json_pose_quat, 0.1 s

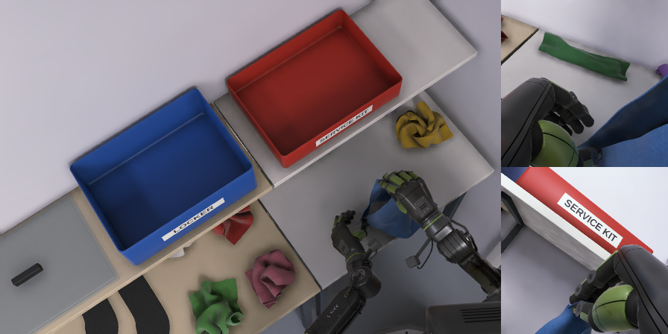R 458 -155 285, 85 6 -52, 52 4 85, 0, tips 14 42 124, 22 49 125, 5 51 127, -13 47 122, -28 49 109. L 475 -96 61, 35 -74 -58, -90 -43 0, 22, tips 15 -28 124, 21 -66 125, 4 -66 125, -13 -66 121, -28 -68 109. Base. Camera 51 321 1932, 36 -13 -92, -55 -83 -10
{"right": {"position": [0.458, -0.155, 0.285], "rotation": [0.334, 0.593, 0.639, 0.359], "gripper": 0.000, "thumb": [0.014, 0.042, 0.124], "index": [0.022, 0.049, 0.125], "middle": [0.005, 0.051, 0.127], "ring": [-0.013, 0.047, 0.122], "little": [-0.028, 0.049, 0.109]}, "left": {"position": [0.475, -0.096, 0.061], "rotation": [0.246, 0.751, -0.474, 0.389], "gripper": 0.022, "thumb": [0.015, -0.028, 0.124], "index": [0.021, -0.066, 0.125], "middle": [0.004, -0.066, 0.125], "ring": [-0.013, -0.066, 0.121], "little": [-0.028, -0.068, 0.109]}, "base": [0.000, 0.000, 0.000]}

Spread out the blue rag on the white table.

{"right": {"position": [0.458, -0.154, 0.285], "rotation": [0.334, 0.592, 0.639, 0.359], "thumb": [0.018, 0.071, 0.110], "index": [0.019, 0.034, 0.118], "middle": [0.005, 0.040, 0.121], "little": [-0.028, 0.050, 0.109]}, "left": {"position": [0.471, -0.096, 0.055], "rotation": [0.250, 0.749, -0.475, 0.389], "gripper": 0.023, "thumb": [0.015, -0.028, 0.125], "ring": [-0.013, -0.067, 0.121], "little": [-0.027, -0.068, 0.109]}}
